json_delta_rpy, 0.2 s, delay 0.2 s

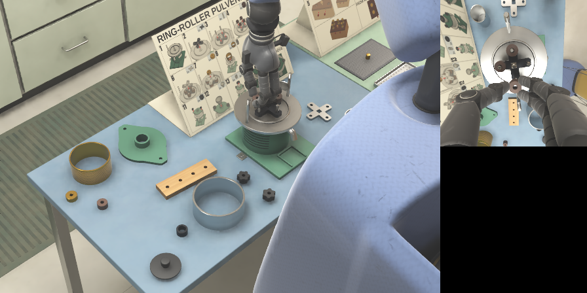R 718 -282 190, 0 0 -100, -100 6 0, 15, tips 0 -19 176, 15 18 178, -15 19 178. Base. Camera -312 582 1360, 57 -41 -71, -58 -82 1

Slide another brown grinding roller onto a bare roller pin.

{"arm": {"position": {"x": -0.6, "y": -2.6, "z": -2.3}, "grip": 0.00}}
